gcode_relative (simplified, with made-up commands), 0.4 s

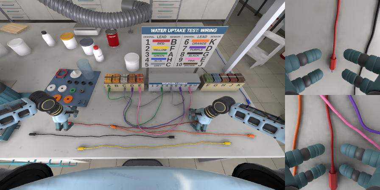R 359 -290 0, -1 29 -96, 100 4 0, 20, tips 19 -18 110, 19 19 109, -19 19 109, -19 -18 109. L 353 396 37, 0 0 -100, -100 1 0, 29, tips 19 22 109, 19 -23 109, -19 -22 109, -19 22 109. Base. Head 0 56. Camera 123 0 644, 56 0 -83, 0 -100 0

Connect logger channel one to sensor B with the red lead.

T1 G91 G1 X1.0 Y-1.9 Z8.0 A-7.7 B-0.5 C-0.2 S29.1
T1 M100 (thumb) 0.0 -2.4 0.0
T1 M100 (index) 0.0 1.8 0.0
T1 M100 (middle) 0.0 1.9 0.0
T1 M100 (ring) 0.0 -1.9 0.0
